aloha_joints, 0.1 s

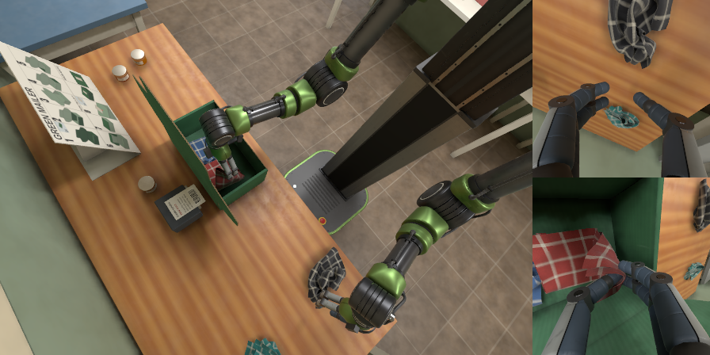R joints 8 15 82 -10 -95 -98, 555 -237 127, 1 51 -86, 1 86 51, 0, tips 0 -7 146, 12 5 148, -12 5 148. L joints 4 9 93 -28 -96 -79, 562 278 151, 26 -17 -95, -22 95 -23, 33, tips 0 26 146, 12 -24 147, -12 -25 147. Torso joints 748. Base. Camera 705 8 934, -28 -19 -94, -79 60 12
[0.064, 0.157, 1.627, -0.495, -1.673, -1.386, 0.26, 0.000, 0.026, 0.146, 0.012, -0.024, 0.147, -0.012, -0.025, 0.147, 0.144, 0.255, 1.427, -0.167, -1.653, -1.717, 0.00, 0.000, -0.007, 0.146, 0.012, 0.005, 0.148, -0.012, 0.005, 0.148, 0.748, 0.000, 0.000, 0.000]

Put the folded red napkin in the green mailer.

[0.064, 0.157, 1.627, -0.495, -1.673, -1.386, 0.26, 0.000, 0.026, 0.146, 0.012, -0.025, 0.147, -0.012, -0.025, 0.147, 0.157, 0.257, 1.405, -0.166, -1.632, -1.725, 0.00, 0.000, 0.005, 0.141, 0.012, -0.004, 0.144, -0.012, -0.005, 0.144, 0.748, 0.000, 0.000, 0.000]
